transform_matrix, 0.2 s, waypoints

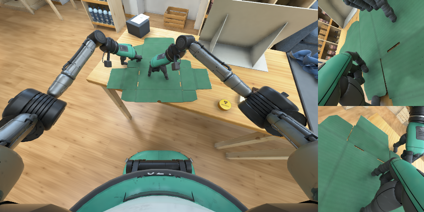R 572 8 15, 2 2 -100, 21 98 2, 61, tips 14 -7 125, 14 94 127, 6 45 63, -10 43 56, -22 41 51. L 684 159 4, 32 2 -95, -22 97 -5, 34, tips 16 -12 109, 16 -79 108, 6 -44 75, -10 -40 66, -21 -39 59. Base. Head 0 50. Camera 169 0 458, 45 0 -89, 0 -100 0
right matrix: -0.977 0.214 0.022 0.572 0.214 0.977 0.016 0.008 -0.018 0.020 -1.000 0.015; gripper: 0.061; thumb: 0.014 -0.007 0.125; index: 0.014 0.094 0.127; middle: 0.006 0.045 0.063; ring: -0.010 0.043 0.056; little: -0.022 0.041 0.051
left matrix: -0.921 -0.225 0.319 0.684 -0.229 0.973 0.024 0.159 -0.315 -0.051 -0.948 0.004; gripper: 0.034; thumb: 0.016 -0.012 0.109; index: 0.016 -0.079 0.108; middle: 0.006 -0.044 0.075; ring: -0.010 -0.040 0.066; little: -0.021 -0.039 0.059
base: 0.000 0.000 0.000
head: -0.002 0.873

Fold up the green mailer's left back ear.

right matrix: -0.977 0.214 0.005 0.571 0.214 0.977 -0.001 0.004 -0.005 0.000 -1.000 -0.007; gripper: 0.046; thumb: 0.015 0.004 0.127; index: 0.015 0.088 0.128; ring: -0.010 0.042 0.056; little: -0.021 0.041 0.051
left matrix: -0.922 -0.242 0.301 0.688 -0.229 0.970 0.079 0.153 -0.311 0.004 -0.950 0.013; gripper: 0.018; thumb: 0.016 -0.019 0.106; index: 0.015 -0.079 0.108
base: 0.000 0.000 0.001
head: 0.001 0.873
